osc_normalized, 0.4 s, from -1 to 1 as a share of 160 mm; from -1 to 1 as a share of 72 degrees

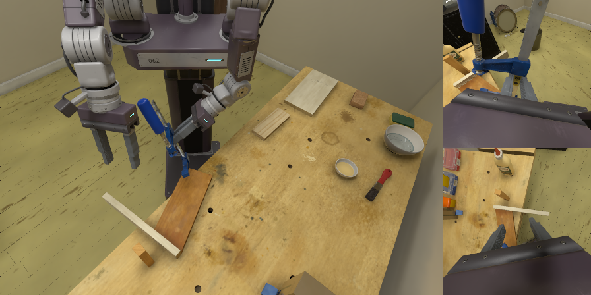R 544 -172 284, 32 1 -95, -33 -94 -12, 62. L 384 -56 167, 23 -75 -61, -95 -3 -33, 19. Camera 887 4 776, -59 12 -80, 11 99 6

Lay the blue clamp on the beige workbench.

[0.000, 0.000, 0.000, 0.000, 0.000, 0.000, -0.13, 0.240, 0.462, -0.104, 0.160, -0.076, -0.140, 1.00]
